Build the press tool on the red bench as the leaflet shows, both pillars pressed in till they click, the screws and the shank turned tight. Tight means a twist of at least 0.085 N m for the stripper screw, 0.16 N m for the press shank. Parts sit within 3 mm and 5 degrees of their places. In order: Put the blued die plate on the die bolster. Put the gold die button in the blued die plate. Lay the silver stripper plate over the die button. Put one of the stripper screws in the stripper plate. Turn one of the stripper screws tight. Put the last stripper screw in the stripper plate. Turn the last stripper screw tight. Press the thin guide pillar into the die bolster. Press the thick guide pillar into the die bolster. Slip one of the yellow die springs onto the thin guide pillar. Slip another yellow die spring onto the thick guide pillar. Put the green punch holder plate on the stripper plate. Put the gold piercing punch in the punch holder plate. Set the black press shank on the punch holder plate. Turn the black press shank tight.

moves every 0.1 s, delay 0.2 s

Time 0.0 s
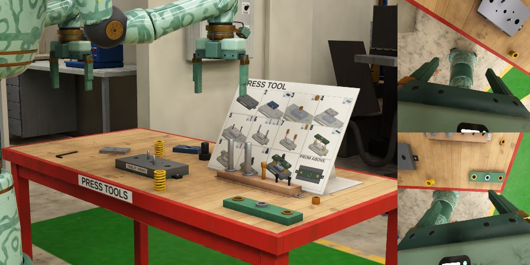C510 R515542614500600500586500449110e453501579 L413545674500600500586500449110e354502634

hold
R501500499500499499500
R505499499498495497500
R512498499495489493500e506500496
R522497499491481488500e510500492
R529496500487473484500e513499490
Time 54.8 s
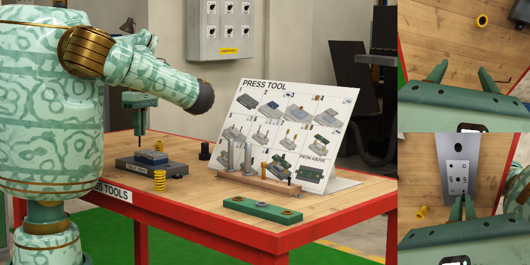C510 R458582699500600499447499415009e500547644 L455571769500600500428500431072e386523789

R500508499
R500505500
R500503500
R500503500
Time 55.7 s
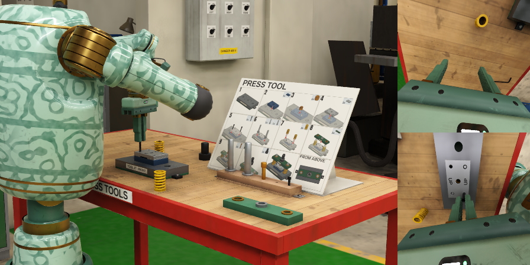C510 R458586699502600499447500415009e499550643 L455571769500600500428500431072e386523789

R500517499
R500511500
R499505500
hold
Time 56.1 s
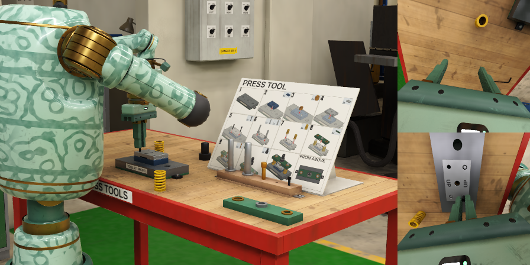C510 R458592699502600499447500415009e497555642 L455571769500600500428500431072e386523789

R500502501
hold
R500502501501504500500
R500501501501523500500e501498499
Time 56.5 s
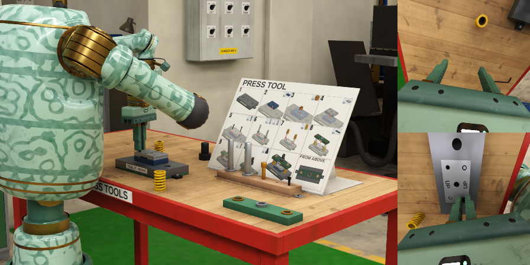C510 R458593699502600499447500415009e496556641 L455571769500600500428500431072e386523789

R500501501501544499500
R500501501500554499500e507487501
R501500501500555499500
R501500501500555499500
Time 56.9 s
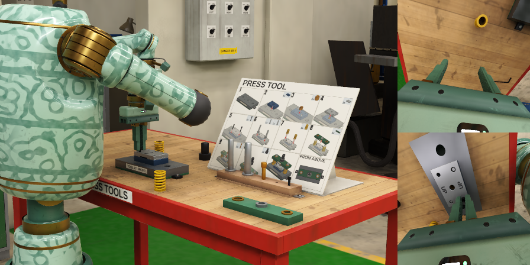C510 R458593699502600499416501446009e498554641 L455571769500600500428500431072e386523789

R501499501501556499500e507485502
R501499501501556499500
R501499501500556499500
R501499501500556499500e505485503
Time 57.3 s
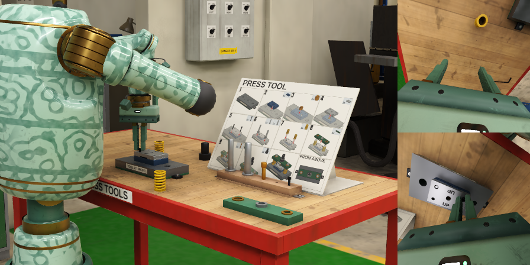C510 R458593699500600499403500525009e501547642 L455571769500600500428500431072e386523789

R501499501500556498500
R501499500500555499500
R501499500500556499500e503486502
R501499501499556499500
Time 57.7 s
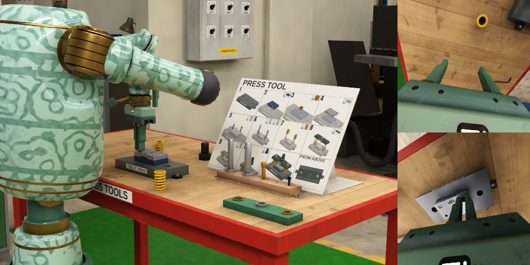C510 R458593699500600500453500588009e503541643 L455571769500600500428500431072e386523789

R501499501499552499500
R501499501500533499500
R501499501500512499500
hold
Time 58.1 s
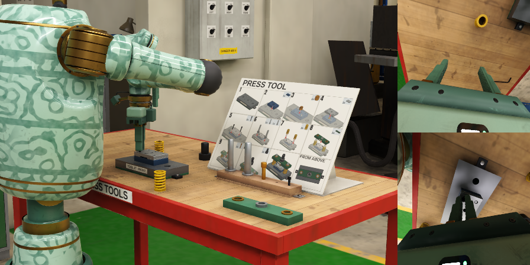C510 R458593699499600500527500596009e505534644 L455571769500600500428500431072e386523789

hold
R500499501500523499500e501496501
R500499501500546499500
R500500501500555499500
